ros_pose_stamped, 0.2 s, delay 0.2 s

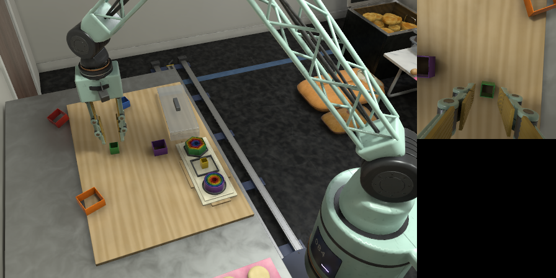R 640 -515 90, -1 1 -100, 99 -13 -1, 44. Base. Camera 683 443 925, -27 -68 -68, -93 35 1
pose: {position: {x: 0.6398, y: -0.5146, z: 0.0900}, orientation: {x: -0.751, y: -0.660, z: 0.002, w: 0.007}}
gripper: {position: 0.0436}
base: {forward: 0.0000, left: 0.0000, turn_left: 0.000}

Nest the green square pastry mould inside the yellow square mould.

pose: {position: {x: 0.6414, y: -0.5163, z: 0.0828}, orientation: {x: -0.754, y: -0.656, z: 0.002, w: -0.001}}
base: {forward: 0.0000, left: 0.0001, turn_left: 0.000}
